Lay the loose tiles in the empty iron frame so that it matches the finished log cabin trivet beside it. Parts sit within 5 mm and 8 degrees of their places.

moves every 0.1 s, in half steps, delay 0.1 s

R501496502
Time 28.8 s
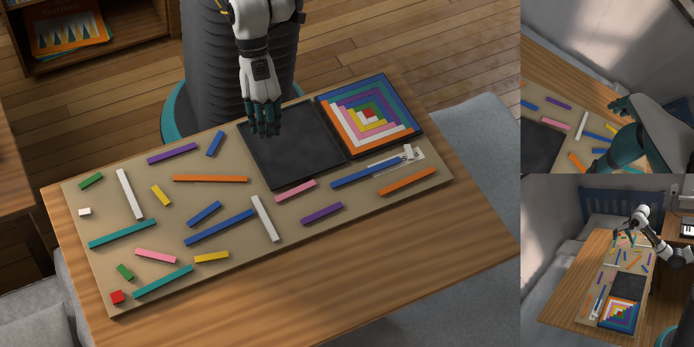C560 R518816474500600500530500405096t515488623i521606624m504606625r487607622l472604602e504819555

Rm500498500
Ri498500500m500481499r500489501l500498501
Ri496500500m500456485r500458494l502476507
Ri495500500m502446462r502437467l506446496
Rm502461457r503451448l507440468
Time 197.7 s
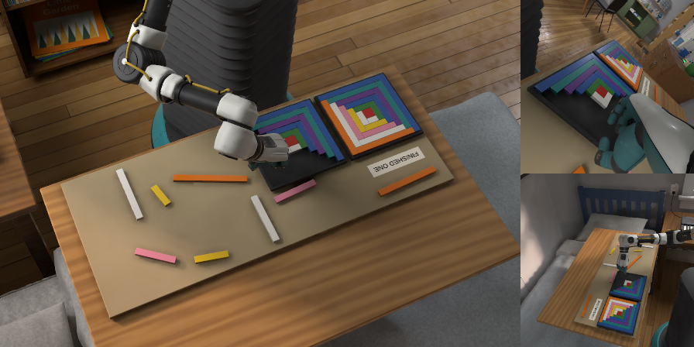C560 R520879477500600500584500554013t518528607i517566608m507544574r490540566l478539559e446836518

R377496440500488500500
R370496451500490502500
R370496461500492502500
R368500469500494500500
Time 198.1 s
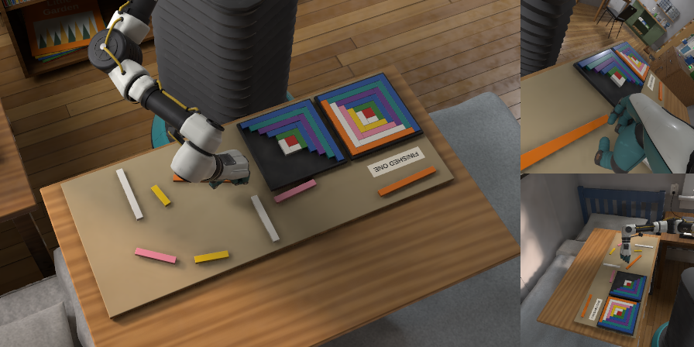C560 R496879465500600500579500561013t518528607i517566608m507544574r490540566l478539559e435821512

R366510474500496500500
R371516482
R381518489500498502500
R404516494
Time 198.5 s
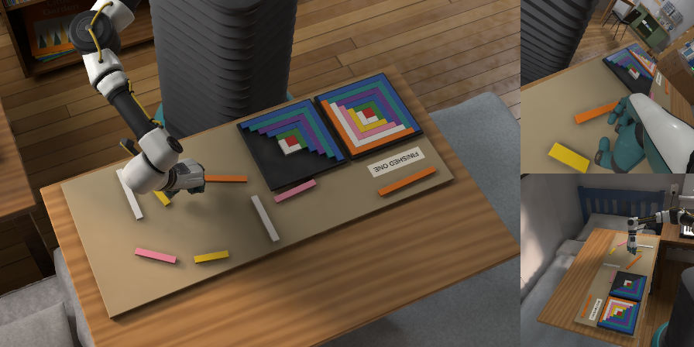C560 R471881460501600500578500563013t518528607i517566608m507544574r490540566l478539559e426806511

R430512499
R458506502
hold
hold
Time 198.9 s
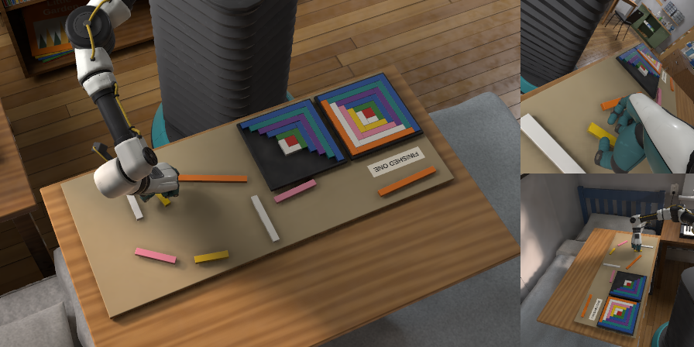C560 R458884459500600500577500564013t518528607i517566608m507544574r490540566l478539559e425802511

R501496504
hold
hold
R503504505
R505514505
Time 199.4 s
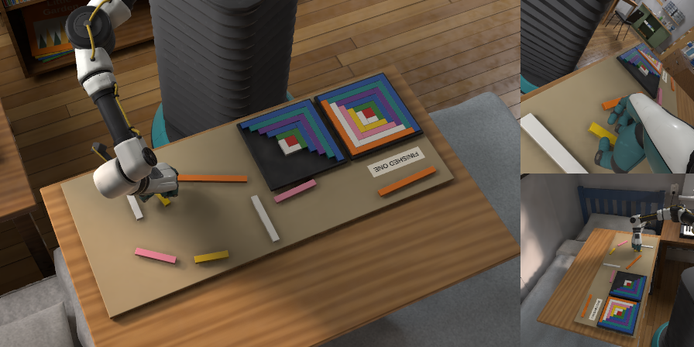C560 R458884459500600500577500564013t518528607i517566608m507544574r490540566l478539559e425802511

R505518505
R501512504
R501504504
R501500504
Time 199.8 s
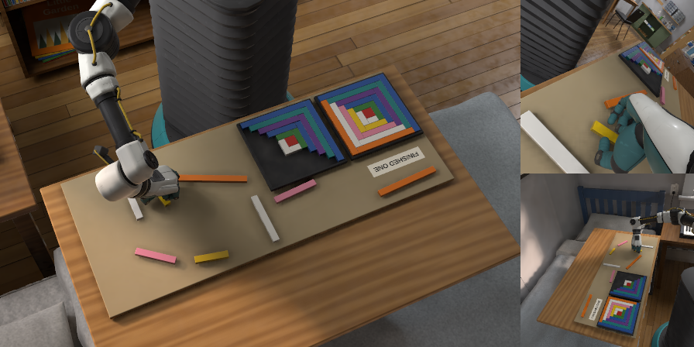C560 R458888459500600500577500564013t518528607i517566608m507544574r490540566l478539559e426807512

R501498504
hold
hold
Rt500504500i501495500
hold
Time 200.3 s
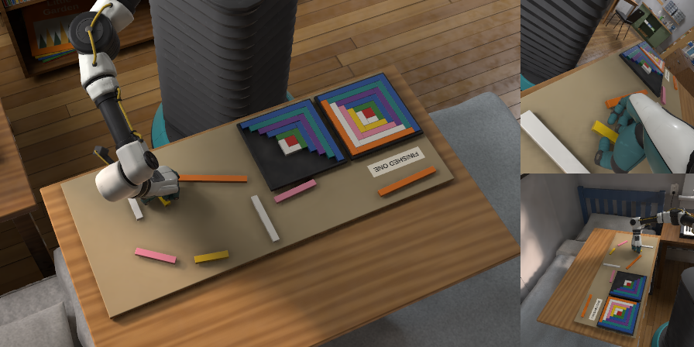C560 R458888460500600500577500564012t518528607i517566608m507544574r490540566l478539559e426807512

Ri501495500
Rt500502500i500495500
Rt500502500i500495500
Rt500502500i500495500
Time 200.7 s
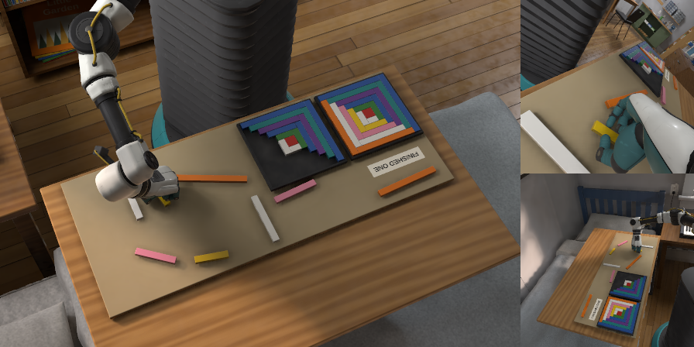C560 R458888460500600500577500564005t518532607i518560608m507544574r490540566l478539559e426807512

Rt500500499i500499499
Rt500503498i501497498m500500498r500500498l501500499
Rt500505496i501495496m500500497r500500497l501500497
Rm500500497r500500497
Rt500505497m500500497r500500497l501500497
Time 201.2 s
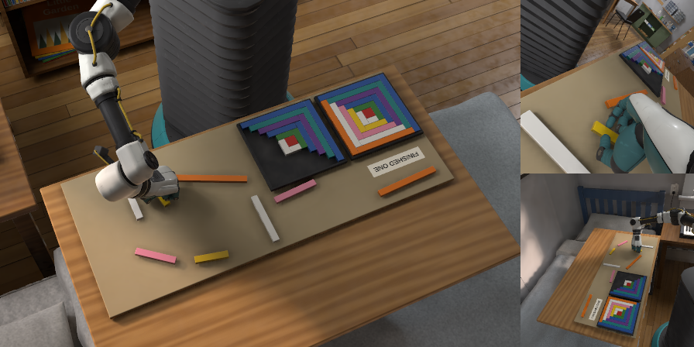C560 R458888460500600500577500564005t518532607i518559608m507544572r490540564l479539558e426807512

Rm500500497r500500497
Rm500500497r500500497l501501498
Rm500500497r500500497l500500498
hold
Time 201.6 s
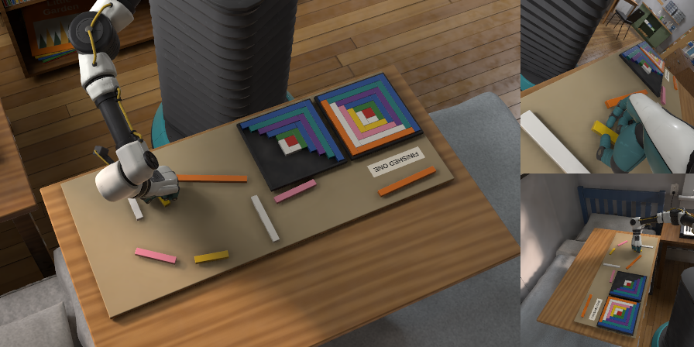C560 R458888460500600500577500564004t518532606i518560608m507544568r490540561l479539555e426807512

Rm500500497r500501497l500500498
hold
Rm500500497l500501499
R503494505
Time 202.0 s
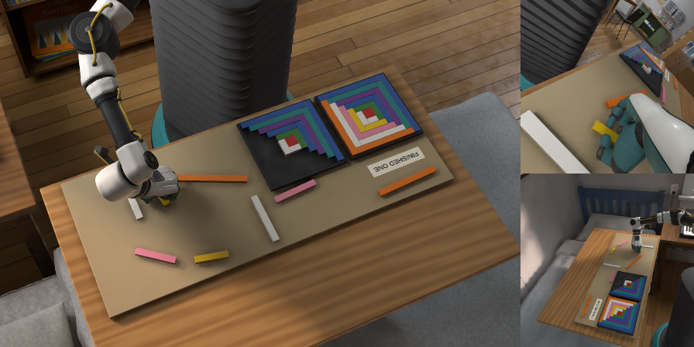C560 R458888460500600500577500564004t518532606i518560608m507544565r490541557l479540552e426807512

Rm500501498r499501499l500501499
hold
R501496504
Rr500502499l500501499
R501494504
R501486504
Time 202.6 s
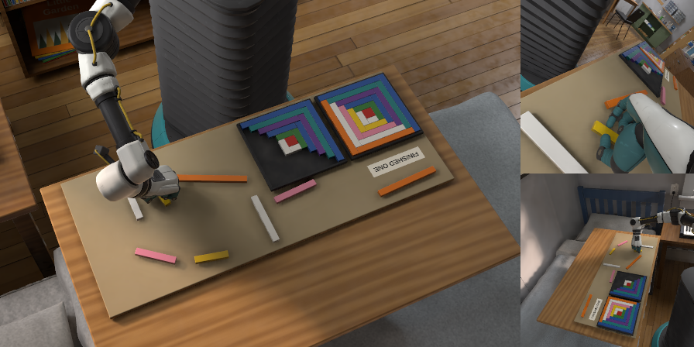C560 R459888460500600500577500564005t518532606i518560608m507545562r490542556l478541551e425807512

R503476503
R515462500500504500500
R530454497500510500500
R557458494500518500500
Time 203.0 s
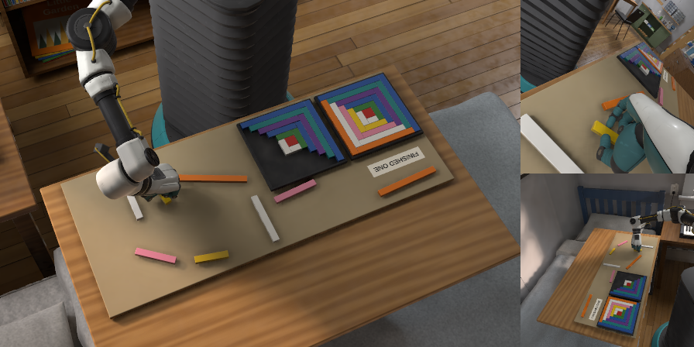C560 R460885460500600500578500563005t518532606i518560608m507545562r490543556l478542550e425803511

R582470492500528500500
R610482491500538498500
R628490491500546500500
R638496494498552500500
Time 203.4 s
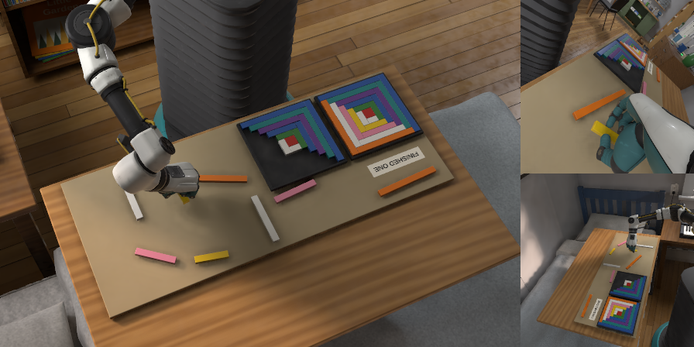C560 R474879457500600500587500549005t518532606i518560608m507545562r490543556l478542550e425801510

R641498496498556500500
R639498504498562500500
R640498511498564500500
R630496523498566500500
